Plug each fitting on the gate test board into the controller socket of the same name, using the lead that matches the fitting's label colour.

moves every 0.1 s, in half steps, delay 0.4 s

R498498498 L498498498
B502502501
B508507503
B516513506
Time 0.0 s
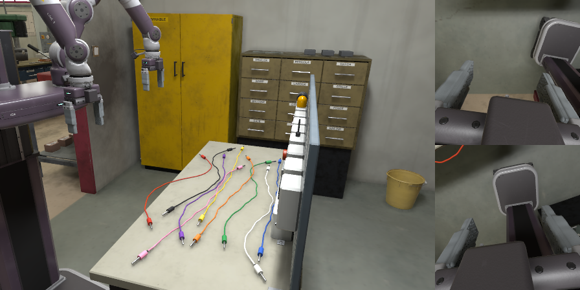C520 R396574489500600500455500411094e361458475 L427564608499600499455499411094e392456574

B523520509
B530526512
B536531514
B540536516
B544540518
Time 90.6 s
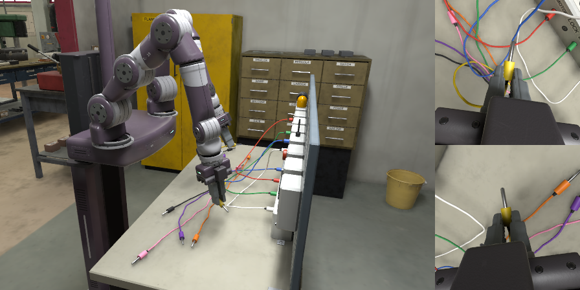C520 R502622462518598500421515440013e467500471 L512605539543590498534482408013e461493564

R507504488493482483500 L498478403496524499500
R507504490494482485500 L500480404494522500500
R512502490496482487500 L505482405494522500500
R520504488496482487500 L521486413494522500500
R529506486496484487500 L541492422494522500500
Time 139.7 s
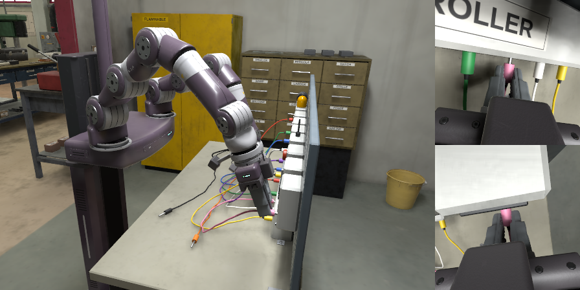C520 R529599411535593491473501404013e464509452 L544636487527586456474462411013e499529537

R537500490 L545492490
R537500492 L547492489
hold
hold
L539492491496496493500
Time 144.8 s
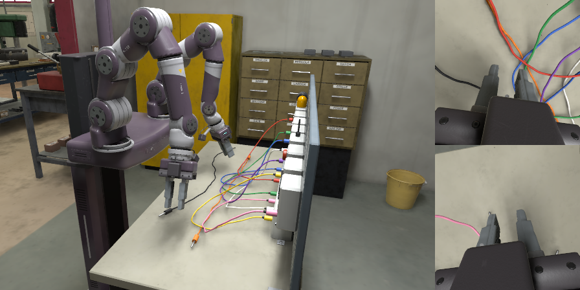C520 R469617443490592463403500526027e455498474 L513627570539592509548488413026e490504565

R484518509502534499500 L501506535507482504500
R492508502500520500500 L502502514505488503500
R496502501500508500500
hold
hold
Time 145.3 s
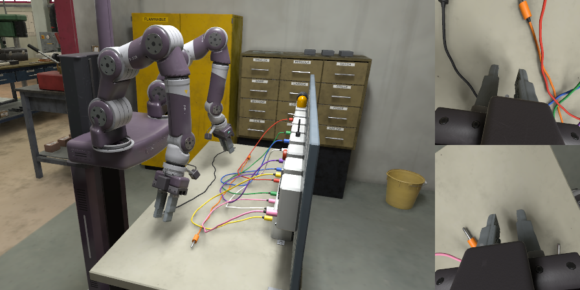C520 R460629449477592468419499558027e462508472 L514631592531592523564498423026e497507578

hold
hold
R499498498
R499498496 L499498498
hold
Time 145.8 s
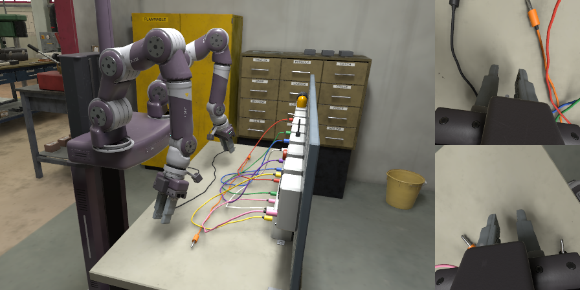C520 R459631449474592471425499566027e463509471 L514631594528592526568500427026e498508578

hold
hold
B499503500
B496514500
R499498502 B492528500
B489541500
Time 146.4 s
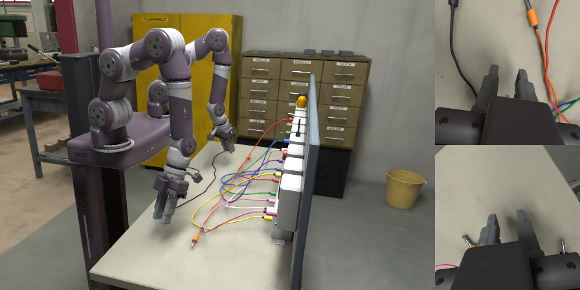C520 R459631449474592471425499566027e463509471 L514631593528592526568500427026e498508578

B487550500
B486552500
B487547500
B490538500
B494524500
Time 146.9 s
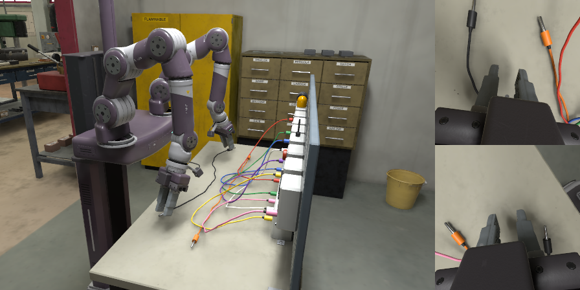C520 R459631463474592471425499566027e463509483 L514631608528592527568500427026e498508590

hold
hold
hold
hold
hold
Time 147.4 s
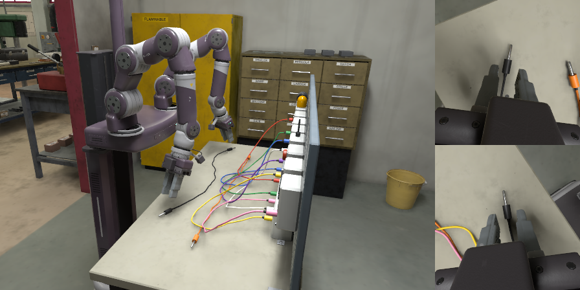C520 R460630485474592470425500566027e463509506 L515631630528592526568500426026e498508613

hold
hold
hold
hold
hold
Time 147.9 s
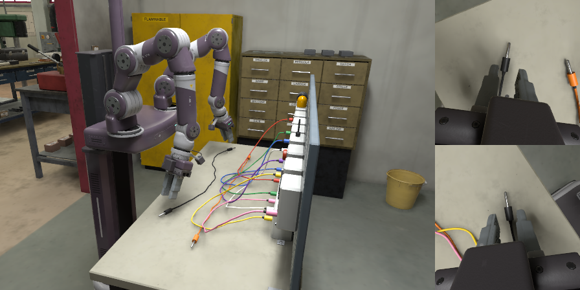C520 R460631484474592471425500566027e463509506 L515631629528592526568500427026e498508613

R498512501500492500500 L499512504
R498528501500486500500 L502528506500502500500
R500542500499484498500 L502542506
R500550500499484498500 L502548506499502498500
R499542502 L501542502
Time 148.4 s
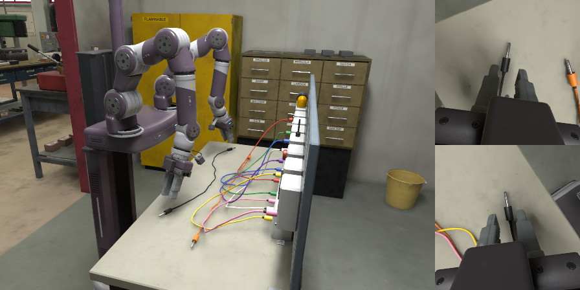C520 R460631484474592471425499566027e463509506 L515631628528592526568500427026e498508613

R499530502 L498530501
R500518500 L498518501
R498508501 L498508501
R498504501e491506505 Le493506498
hold
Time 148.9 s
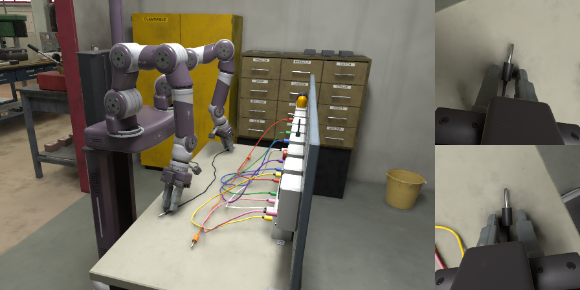C520 R460643484478592468417500556027e461520507 L515643630529592526567500426026e506519614

R498504501500500500473 L498504501500502500473
hold
R500504500
L503504497
hold
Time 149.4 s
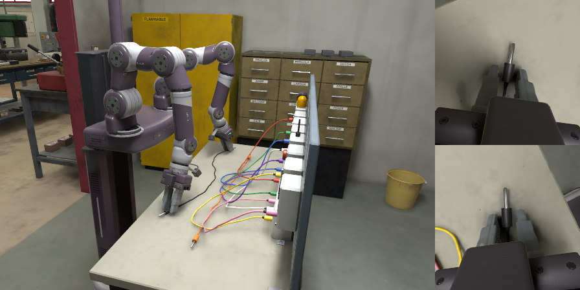C520 R460644484478592468417500556027e460523508 L515644630529592526567500425026e506522614

hold
hold
R503496503 L497496497498508499500
R508486508500498500500 L492488492495516497500
R516468512500486500500e483474521 L488468487493518498500
R524454512500474500500e468468528 L488452478494518500500
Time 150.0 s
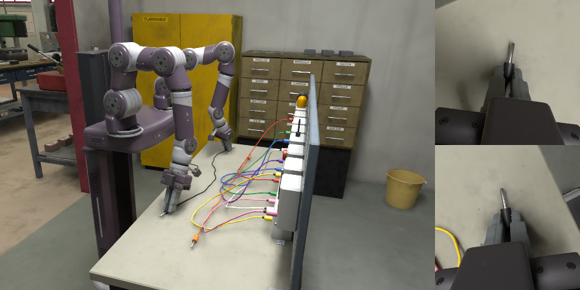C520 R459644484478592468417499556013e460523508 L515644630529592526566500425012e506522614

R539440497500468500500 L502438470494518500500
R556430478500464500500 L519430464494520500500e437428489
R564426468501464502500 L530426458496520499500e423428492
R567424465501462502500 L534422457494518500500
R565426463500462500500 L531426454494518500500
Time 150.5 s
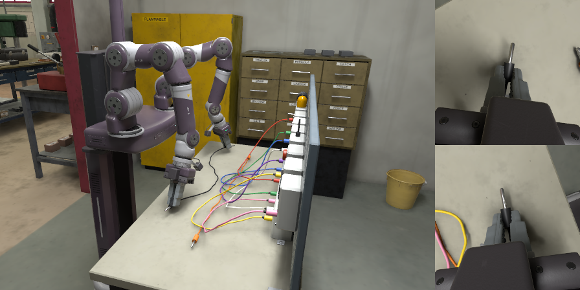C520 R464638486482592465412500547013e456518512 L513638627533593518556496417012e502515616

R560428462498462501500 L527434449494520500500
R546442456498462501500 L514458432492520500500
R528458453500462500500 L501484413492520500500
R517466448500462500500 L490500397494520500500
R512470445498462501500 L485506388492520500500
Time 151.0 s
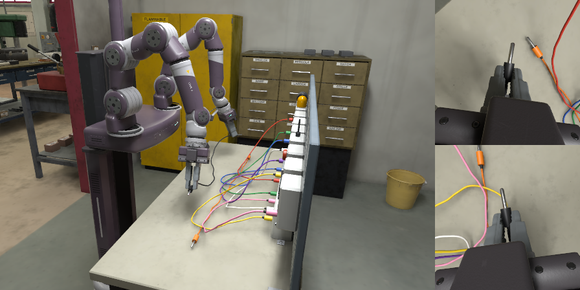C520 R479620479493592462401500516013e453504512 L520620617536593508542492410012e484497613

R510474445498462501500 L483510386492520502500
R510474447500462500500 L481512387492520502500
R511474449500462500500 L480510385490520503500
R511472449500462500500 L481510387490520503500
R511472449500462500500 L483510386492520502500
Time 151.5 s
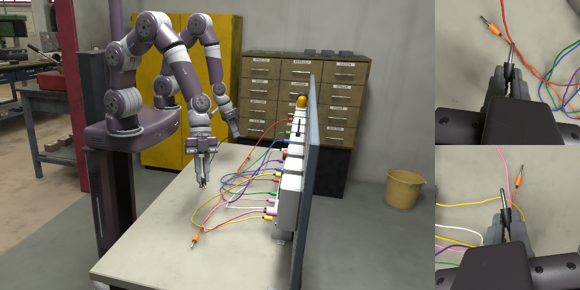C520 R490607465509592462403500476013e449497507 L521614592536593495523486404012e479495603

R513474449500460500500 L486510390492520502500
R523476448498460501500 L496510395492520502500
R538480450498460501500 L510508408492520502500
R562490454500460500500 L536506430492520502500
R583500456499462498500 L563506451493518504500
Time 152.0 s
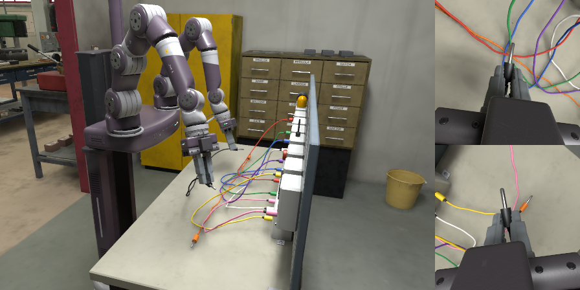C520 R493600450522592469417501444013e447493499 L517619562533593484505481402012e478499587

R593506460498462499500e524530475 L577504464493518504500e522560519
R593506462498460499500e546564456 L576504468494520502500e530558512
R572504467499460498500 L560502477494520502500
R544502477499464498500 L537502485494518502500
R518496491499478498500 L517498493
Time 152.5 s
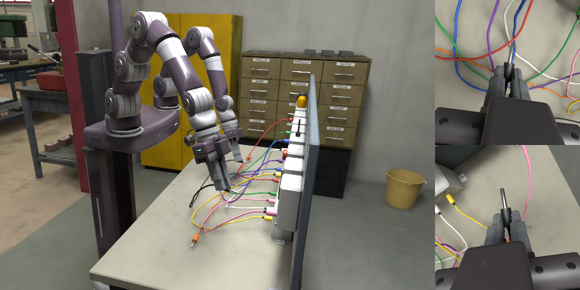C520 R507597435531592479443500418013e451500488 L524622540526593473488476404012e481509581

R502498501499492498500 L502498501498504499500
hold
R499498504
hold
hold
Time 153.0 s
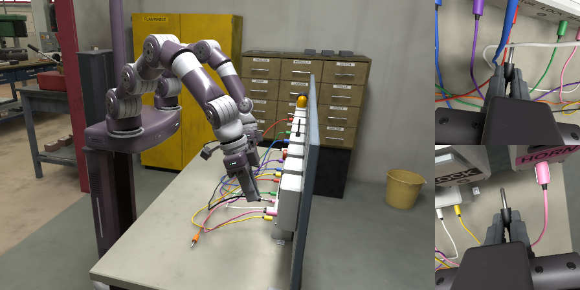C520 R524599427537592490472501404013e459513479 L538624534519592466474471408012e488519583

hold
R497496505 L497500505
hold
R499498504
hold
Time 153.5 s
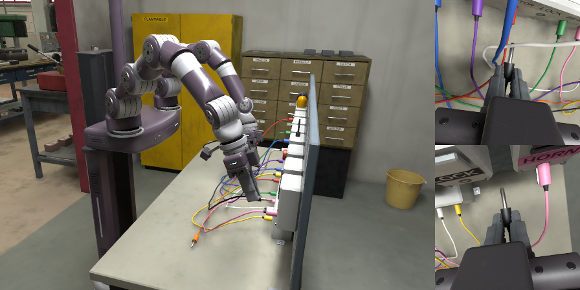C520 R524599427538592490472501404013e459513479 L538623534519592465473471408012e488520583

hold
R502496514 L500512484499498498500
R505496526498500501500 L500526463498496494500
R512498534 L503534449495496489500
R515498537 L505534443494496487500
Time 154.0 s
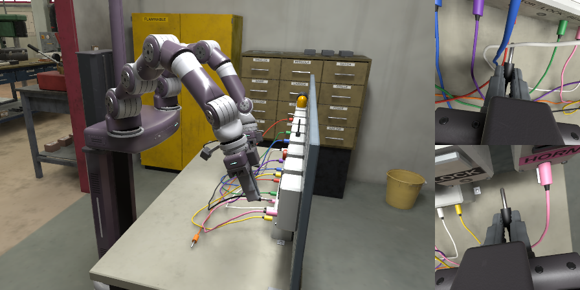C520 R524599428538592490472500404013e459513479 L538624534519592465473471408012e488520583

R514498536 L514532446495496489500
R512498530 L524526454495498491500
R512498520 L530516467498498494500
R511496511 L528508480
R512496505 L522502490
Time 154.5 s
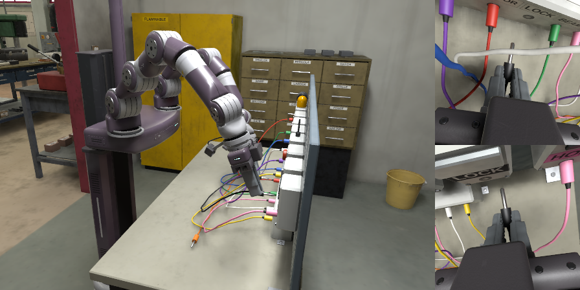C520 R527599435538592489472499404013e461511483 L539632522527589464474471408012e488527576

R511496501 L515496496
R508498500 L512496499
R508496498500500500500 L511498501
R510496497 L510498499
R508498500 L510496499
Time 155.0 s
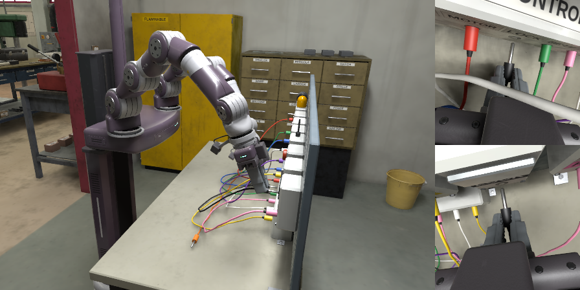C520 R531599438537592489472500404013e463511485 L546636515530588464474471408012e493534570

R508500500 L506498500
hold
L499498502
hold
hold
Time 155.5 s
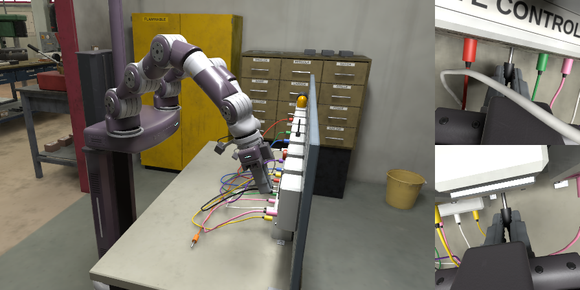C520 R533599437537592489472500404013e464513484 L549636514530588463474471408012e494536569

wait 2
R497496505
L497496505
hold
L499498502
hold
R501498502 L502498501
R506498500 L511498501499500498500
R512498499 L516498500
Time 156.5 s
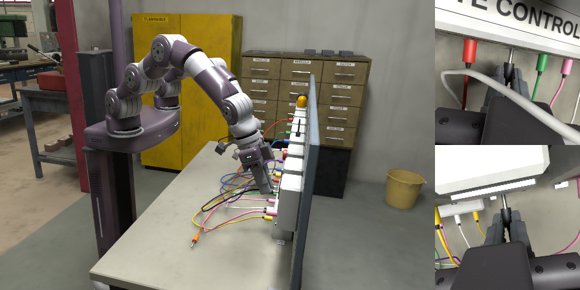C520 R533599437537592489472500404013e464513484 L549636514530588463474471408012e494535570

R512498499499500498500 L518498499
R514498498 L520498497
R518496497 L518498497
R518498497 L518496499
R518498497 L522496498497498497500
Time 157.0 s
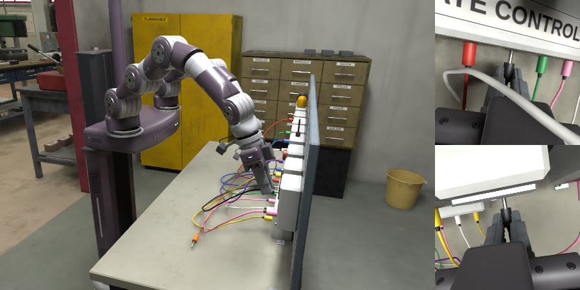C520 R534599437537592489472500404013e465514484 L549636514530588463473471408012e495537569

R518498497 L524496497
R522498496 L528496496
R524498495496500495500 L530496496
hold
hold
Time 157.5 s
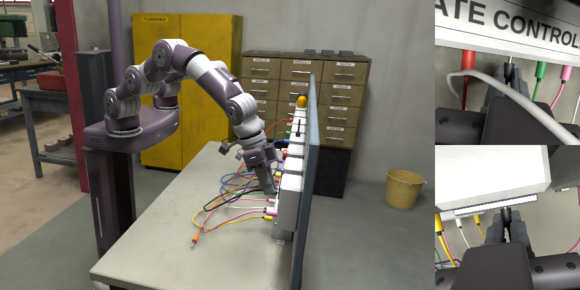C520 R536599436537592490472500404013e467516483 L551636513529588463473471408012e496539569

L520498498498498494500
L520496498
hold
hold
R526498495 L526498495
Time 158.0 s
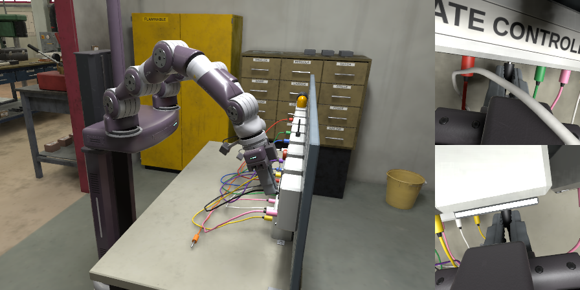C520 R536599436537592489472500404013e467517483 L552636513529588463474470408012e497540569

R529498494498500492500 L529498494496496495500
R533498491 L529498494
R537498490 L529498494
R537498492 L531498493
R535498492 L535498492
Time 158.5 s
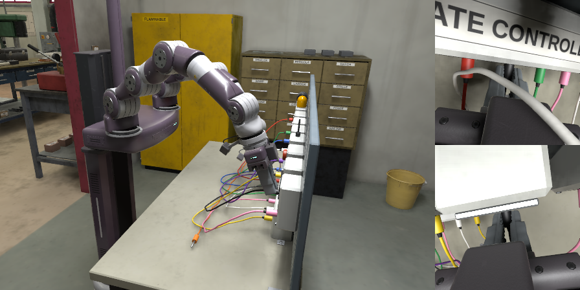C520 R536599436536593489472500404013e468517483 L553636513530588464474471408012e497540569

R537498492 L537498492
R537498492 L540496493
R537498492
R537498490
R537500490
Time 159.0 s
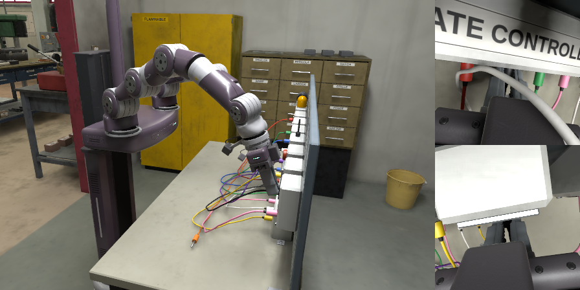C520 R538599436537592490472500404013e469520482 L554636512529588464475471408013e498542569

hold
hold
R510500499496500495500 L515496500498498494500
R493498504497500497500 L495496504499498496500
R487498506 L490496507
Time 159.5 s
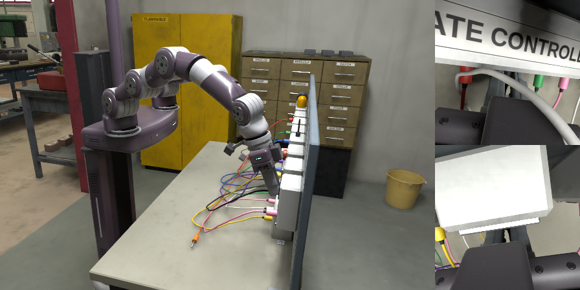C520 R539599435537593490473501404013e470522482 L554636512529589464475470408012e498543569

R490498507 L490496507
R497498505 L497496505500500500500
R505498503499500498514 L505496505500500500514
R503498503
R499498504500500500500 L499496504
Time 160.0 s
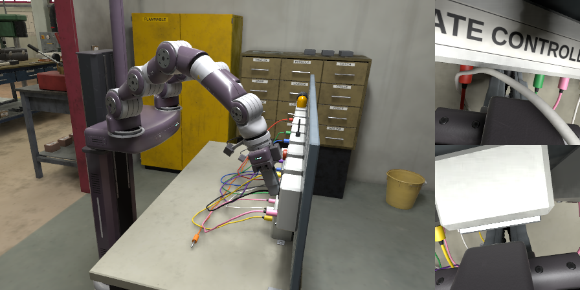C520 R539599435538592489473500404013e468517483 L555637512531588463475470408012e497539569

R497498503
hold
hold
hold
hold
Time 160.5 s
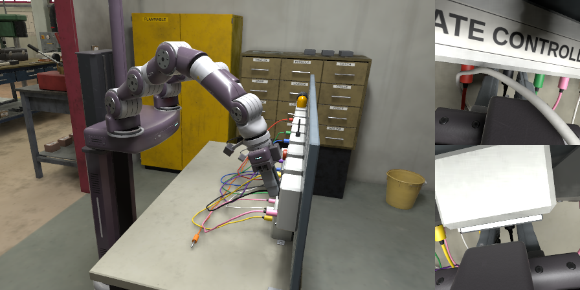C520 R539599436538592489473500404027e468517483 L555636513531588463475470408026e497540569

hold
R495492504 L495492505
R489484505500502500500 L488484510502498499500
R478476510500512500500 L476470519506486498500
R465472516500522500500 L464458527510472499500
R450476522500528500500 L451448532510464499500
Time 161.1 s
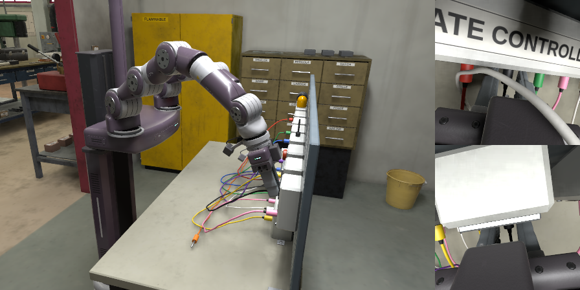C520 R539599435538592489472500404027e467517483 L554636512531588463475470408026e497539569

R441484525500532500500 L443446541508462498500
R435488527500532500500 L438448546504462499500
R431492528500532500500 L435456551502462499500
R430492526501534502500 L435470558502462501500
R430492524501534502500 L437484563505462503500
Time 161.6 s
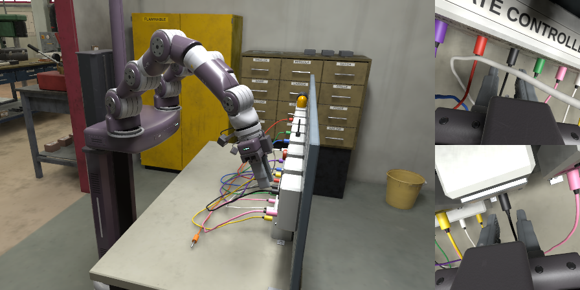C520 R531594438536592483459500409027e462508488 L547628517537589474491476403026e490527569

R429496522501534502500 L438496569507462504500
R429498522501534502500 L444502574507462504500
R431500519501534502500 L466508578507462504500
R434504516501532502500 L490512584507462504500
R445518511498532501500 L508516589507462504500
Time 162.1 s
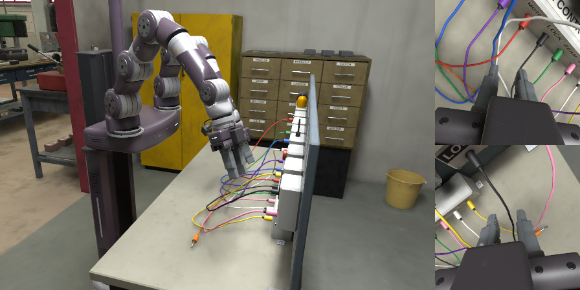C520 R513592445530592473432500426027e452496496 L530618532543590491525479406026e475515575

R458536507498534501500 L519518592507464504500
R470552504501534502500 L522518594505464505500
R477564500500534500500 L522518594505462505500
R481568497498534501500 L524516593505462505500
R481568499498534501500e537544477 L524516593505464505500
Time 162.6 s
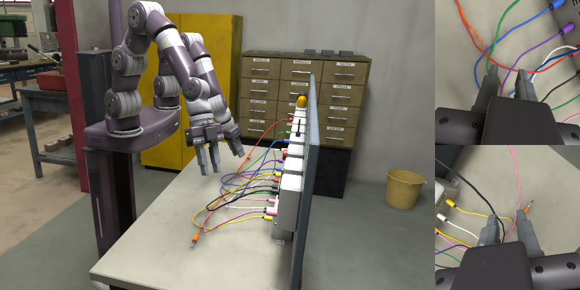C520 R495594449520592466413500451027e445491501 L523620553539591512557486419026e472513580

R481568499499534498500e539542477 L524518593504464505500
R483566499499534498500 L523518591504464505500
R483566499499534498500 L523516591504462505500
R485560500498532499500 L524514585504462505500
R489544499499532498500 L518510564504464505500
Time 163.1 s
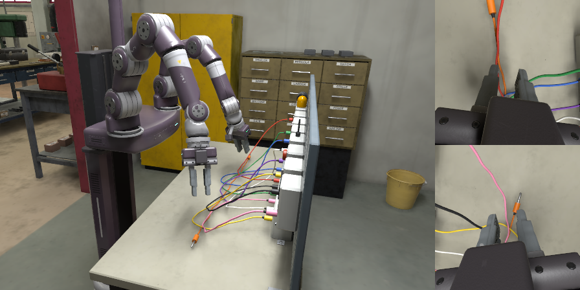C520 R488612449507592462402499481027e454501496 L530625578528592528582493444026e481516587

R494524500500530500500 L511506539504468505500
R496510501500518500500 L505502517501480502500
L502500506500492500500
hold
L496498501
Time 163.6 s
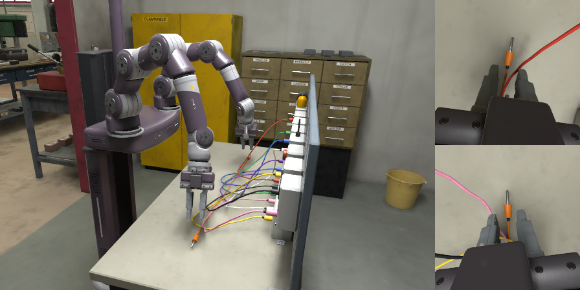C520 R485629449495592461401500512027e462514491 L536630600510592537597499475026e492520595

hold
hold
R500498500 L500500500
hold
R500498500
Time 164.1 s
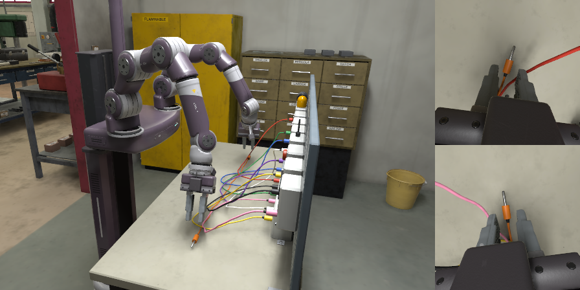C520 R484630449492592462402500520027e463515491 L537630602506592538599500485026e494522596

hold
hold
hold
R496508493500502500496 L497504513500508500496
R495520483 L497514526500516500500
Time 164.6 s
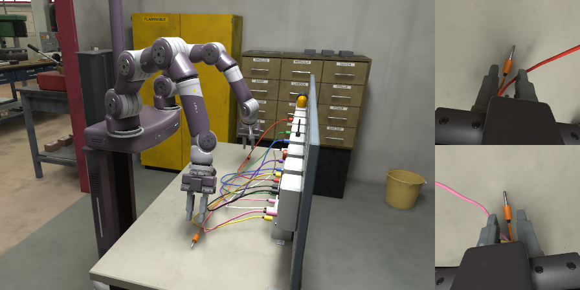C520 R485630448492592462402500520027e463515490 L537630602506592539599500485026e494522596

R495534476499504498500 L501532535500518500500
R495544474 L508548535499514498500
R498542484 L513548523499508498500
R498536494 L513538511
R499522498 L509524504
R499510502 L504512501
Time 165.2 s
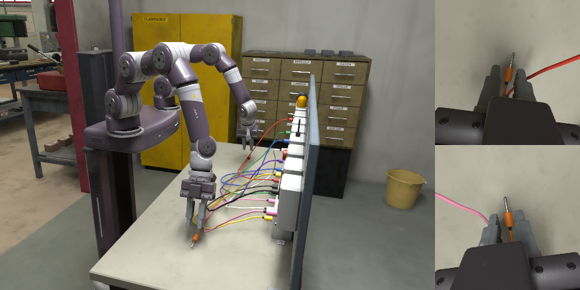C520 R484635445491592462402500522023e464520487 L537634607509592538597501475022e495524598

R500502508 L498504492
R503498518 L493500481
R505498526 L490498472
R506500529500502500496 L489500468500500500497
R504502522 L491502475
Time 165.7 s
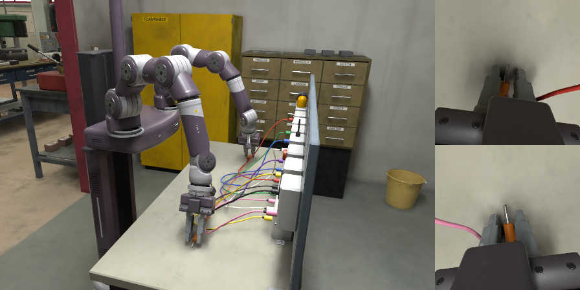C520 R484644443491592462403500523023e466527484 L540644610511592537596500472022e499531599

R501502512 L494502487
hold
R499498502
hold
hold
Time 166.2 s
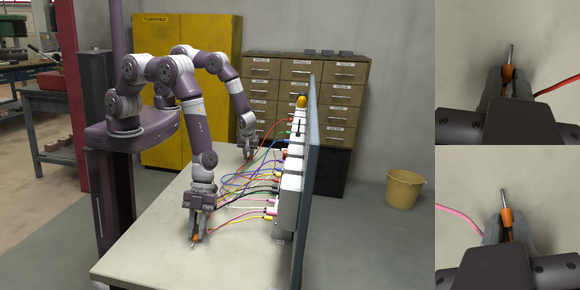C520 R485644448491592462403500523019e467527488 L538644603511592538596500472019e497532595

R498498501500500500481 L500498500500500500480
hold
R499498502
hold
hold
hold
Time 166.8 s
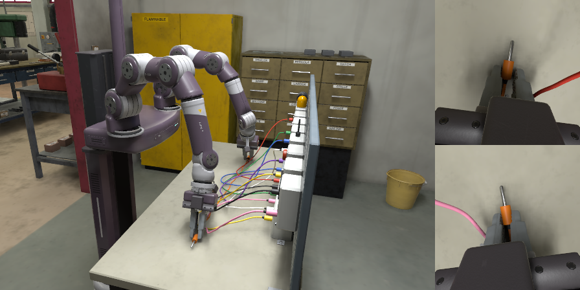C520 R485645449491592462403500523013e468527488 L538644602511592537596500472019e497532594

hold
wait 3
R499492504498488499500 L497494497
R497484511496478495500 L493486491500502500500
R493472521498476494500 L484472488500508500500
R486462525500476494500 L472462489499514498500
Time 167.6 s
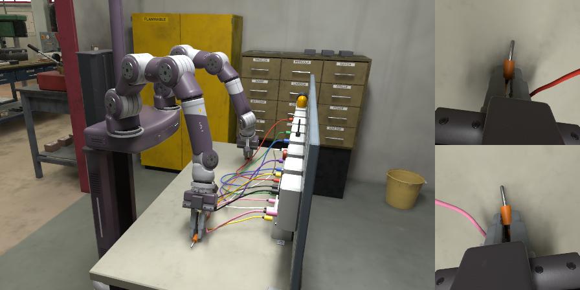C520 R485645449491592462403500523013e468527488 L538644602511592537596500472012e497532594

R468456526501476496500 L451456501499518498500
R448452523499476496500 L430452515500520500500
R437448520500476500500 L415448524500522500500
R435450520501476504500 L411448529500522500500
R447456527502476508500 L425454527500522500500
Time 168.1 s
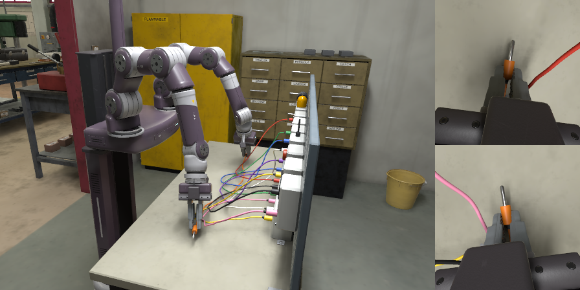C520 R483638453503592461400505504013e461522492 L534638599515592536593499465012e493527593

R468464540501476510500 L446460523501522502500
R500480560503476510500 L480466516501522502500
R530492577505476505500 L507472509500522500500
R545500587504476501500e518490536 L522476506502522499500
R551502592503474497500e516498541 L528476505499522498500
